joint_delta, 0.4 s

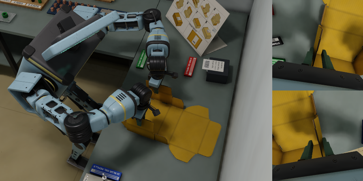R joints 139 24 -105 94 -75 85 -112, 522 -104 914, -1 -6 -100, -1 -100 6, 31. L joints 129 25 -91 94 -84 95 -111, 524 103 914, -1 6 -100, 0 -100 -6, 26. Torso joints 339. Base. Camera 890 -834 2229, -28 54 -80, 91 41 -4

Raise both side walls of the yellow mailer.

R525547530481542533443532 L531541527473549518443535 B500500500
